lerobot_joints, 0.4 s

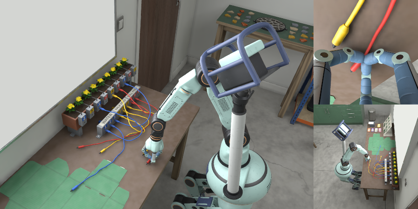R joints -25 15 129 6 23 -160, 311 188 1, 0 14 -99, -100 2 0, 0, tips 0 -11 132, 3 3 133, -7 5 132. Torso joints 137. Base. Camera -55 1090 1228, 29 -70 -65, -89 -44 8
{"j1.pos": -24.7, "j2.pos": 14.7, "j3.pos": 128.7, "j4.pos": 5.8, "j5.pos": 22.7, "j6.pos": -160.1, "grip.pos": 0, "thumb_x.pos": 0.0, "thumb_y.pos": -10.8, "thumb_z.pos": 132.1, "index_x.pos": 2.9, "index_y.pos": 2.9, "index_z.pos": 132.6, "middle_x.pos": -6.8, "middle_y.pos": 5.0, "middle_z.pos": 131.9, "t1.pos": 136.9, "forward.pos": 0.0, "left.pos": 0.0, "turn_left.pos": 0.0}

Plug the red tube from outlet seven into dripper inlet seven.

{"j1.pos": -24.9, "j2.pos": 12.9, "j3.pos": 128.6, "j4.pos": 5.1, "j5.pos": 24.8, "j6.pos": -159.3, "grip.pos": 21, "thumb_x.pos": 0.0, "thumb_y.pos": 14.2, "thumb_z.pos": 109.1, "index_x.pos": -27.1, "index_y.pos": -16.0, "index_z.pos": 91.6, "middle_x.pos": 21.3, "middle_y.pos": -11.9, "middle_z.pos": 96.1, "t1.pos": 136.9, "forward.pos": 0.1, "left.pos": 0.0, "turn_left.pos": 0.0}
